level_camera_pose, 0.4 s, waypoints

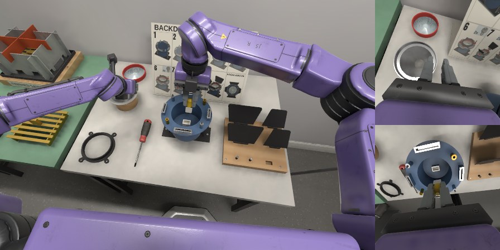R 8 445 357, -7 99 -11, 99 6 -15, 17. L -225 533 501, 6 74 67, 100 0 -10, 24. Base. Head 4 59. Camera 1417, 0 86 52, 100 0 0
R502611339493599489599506485017 L444633375506574567600500490024 B500500500 E500500

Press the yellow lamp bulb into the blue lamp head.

R500629341492599489599507485000
